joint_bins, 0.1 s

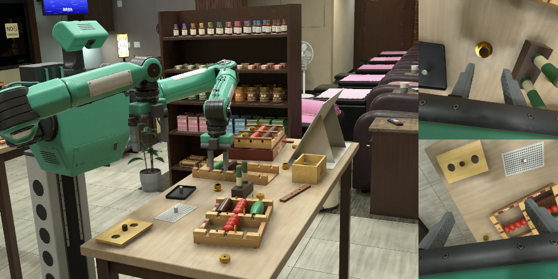R joints 109 35 -86 111 -70 98 -102, 489 -109 271, 0 0 -100, 0 100 0, 110. L joints 110 56 -115 125 94 -76 -10, 469 251 92, 1 -1 -100, 97 24 1, 42. Torso joints 570. Base. Camera 1425 -1107 608, -57 78 -24, 81 58 -5

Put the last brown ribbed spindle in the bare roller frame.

128 128 128 128 128 128 128 255 130 143 127 134 124 123 118 97 128 128 128 128
